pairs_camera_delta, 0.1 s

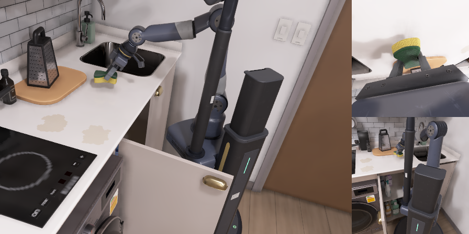R -297 -184 1287, -64 66 38, 10 57 -82, 39. Camera 1123, 15 -83 -54

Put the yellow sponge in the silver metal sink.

position x=+3 y=-27 z=+47 rotation rx=-0.4 ry=+2.5 rz=+1.6 grip=-3
